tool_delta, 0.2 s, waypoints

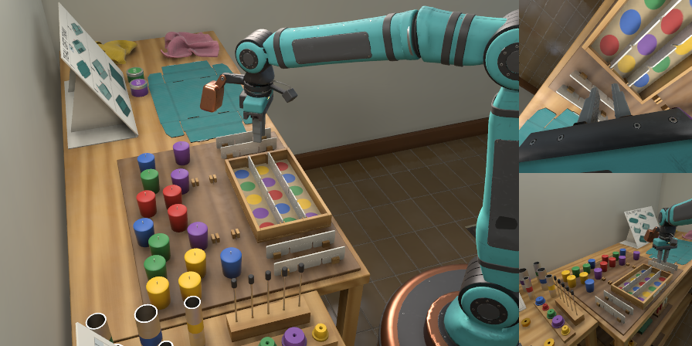R -10 738 1146, 0 100 0, -26 0 -97, 22. Camera 827, -1 60 80, 100 1 0

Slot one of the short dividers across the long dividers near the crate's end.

R466456502500500460500
